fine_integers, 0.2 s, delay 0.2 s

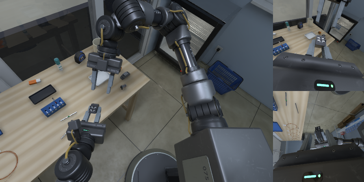R 450 -349 319, 14 61 -78, -98 22 0, 46. L 470 -278 276, -10 -93 -34, -99 11 0, 23. Camera 396 -64 790, -14 -51 -85, -99 3 15
45002,-34854,31864,-15995,19971,5621,4625,46964,-27789,27622,13679,-15229,9560,2254

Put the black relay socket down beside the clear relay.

46557,-30391,33957,-17291,19298,5921,4625,46939,-27776,27654,13668,-15228,9570,30
